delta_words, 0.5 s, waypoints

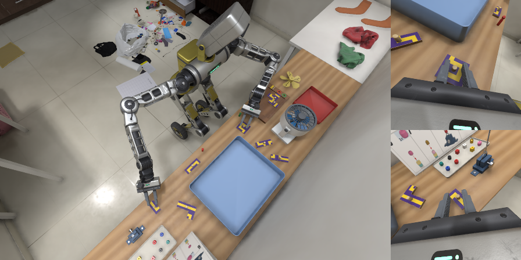R -206 1028 64, 16 56 -81, -98 0 -19, 28. L 315 1062 515, -35 58 -73, -90 1 44, 28. Base. Camera 1090, 1 91 41, 100 -1 0

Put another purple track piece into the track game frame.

R up 1 away 1 open 1 L down 2 tipaway 0 close 28 B500500500
